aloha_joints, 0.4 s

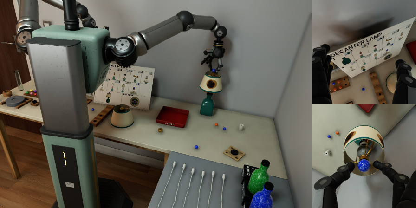R joints -51 133 5 45 -66 55 45, 505 -706 328, 0 -1 -100, 81 58 0, 37, tips 0 -28 145, 23 102 129, 0 26 147, -23 102 129. L joints 137 24 -118 127 -47 -3 -108, 514 2 383, 49 -30 -82, -52 -85 0, 126, tips 0 76 145, 23 -74 147, 0 -74 147, -23 -74 147. Torso joints 754. Base. Camera -942 -533 826, 87 12 -48, 16 -99 5
[2.394, 0.422, -2.060, 2.210, -0.816, -0.054, -1.892, 1.00, 0.000, 0.076, 0.145, 0.023, -0.074, 0.147, 0.000, -0.074, 0.147, -0.023, -0.074, 0.147, -0.888, 2.318, 0.084, 0.793, -1.159, 0.956, 0.785, 0.29, 0.000, -0.028, 0.145, 0.023, 0.102, 0.129, 0.000, 0.026, 0.147, -0.023, 0.102, 0.129, 0.754, 0.000, 0.000, 0.000]

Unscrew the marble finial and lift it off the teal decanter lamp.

[2.394, 0.422, -2.060, 2.210, -0.816, -0.054, -1.892, 1.00, 0.000, 0.076, 0.145, 0.023, -0.074, 0.147, 0.000, -0.074, 0.147, -0.023, -0.074, 0.147, -0.889, 2.319, 0.079, 0.792, -1.156, 0.961, 0.777, 0.21, 0.000, -0.022, 0.145, 0.023, 0.102, 0.129, 0.000, 0.021, 0.147, -0.023, 0.102, 0.129, 0.754, 0.000, 0.000, 0.000]
